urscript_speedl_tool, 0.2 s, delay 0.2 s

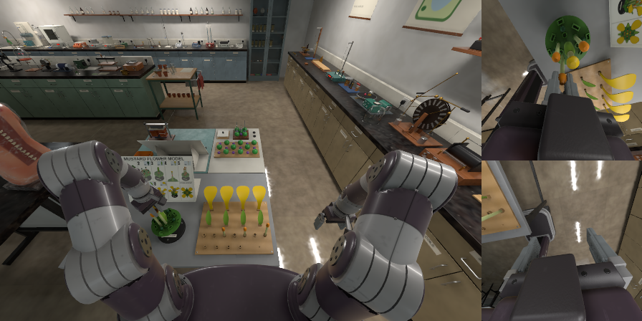R 374 674 292, 0 100 0, 100 0 0, 94. L -365 650 344, 1 100 0, 52 -1 85, 15. Base. Camera 903, 0 70 71, 100 0 0

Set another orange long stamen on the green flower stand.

speedl(in_tool([-0.001, 0.002, 0.000, 0.00, 0.00, 0.00]), a=5) # right
rq_move(0) # right
speedl(in_tool([-0.001, 0.001, 0.009, 0.00, 0.00, 0.00]), a=5) # left
rq_move(241) # left
set_base([0.000, 0.000, 0.00])
